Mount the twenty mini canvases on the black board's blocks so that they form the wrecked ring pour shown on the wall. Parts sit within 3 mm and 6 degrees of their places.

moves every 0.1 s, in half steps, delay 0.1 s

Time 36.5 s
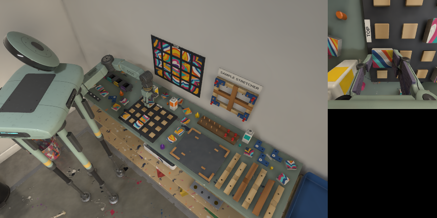C551 R458782497500600500435500424049e387731551

R500508500
hold
hold
R500502500500500500510
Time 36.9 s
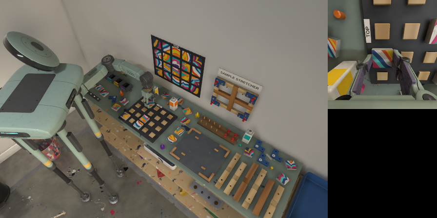C551 R458784497500600500435500424049e387731552

R500502500500500500503
hold
hold
hold
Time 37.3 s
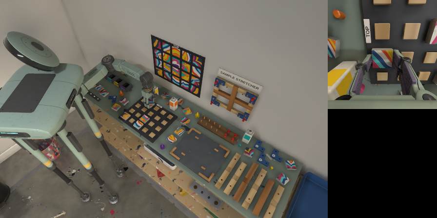C551 R458784497500600500435500424052e387732552

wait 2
R500490500
R497474501
R495452507
R488438519500504500500
R474450541500512500500
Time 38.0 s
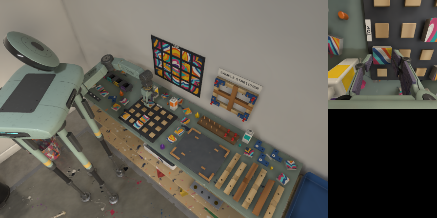C551 R458778498500600500435500424052e386729552

R460474566500520500510
R451490584500524500500
R444496590500528500500e416490548
R443500591500528500500e411488544
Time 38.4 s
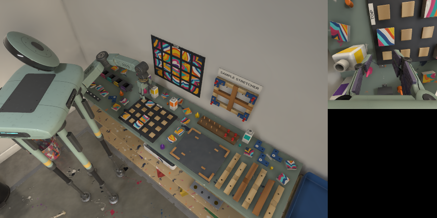C551 R450771511500600500426500433057e375727559

R443502591499528502500e416498537
R443502591499528502500e422512533
R443500591502528501500e419496525
R443500593502530501500e413482518
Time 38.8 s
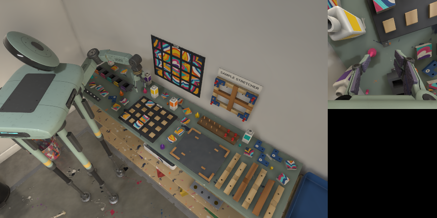C551 R438771530500600499414500450062e357726567

R443500591502528501500
R444500590499528502500
R443500593499530502500
R443500591500530500500e429498504
